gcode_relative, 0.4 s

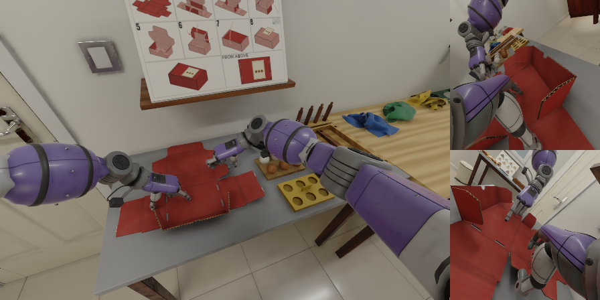R 600 -123 32, 12 19 -98, 6 98 19, 30, tips 16 15 107, 16 78 107, 6 44 75, -10 40 66. L 510 68 13, 1 -1 -100, -5 100 -1, 72, tips 15 13 122, 15 -104 124, 6 -44 74, -10 -40 66. Base. Head -15 42. Camera 160 -22 531, 72 -19 -67, -26 -97 0

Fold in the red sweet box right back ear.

T1 G91 G1 X-0.2 Y26.6 Z21.3 A2.9 B-0.2 C0.4 S27.3
T1 M100 (thumb) -0.4 1.1 -0.2
T2 G91 G1 X0.0 Y0.0 Z0.0 A0.0 B0.0 C0.0 S57.1
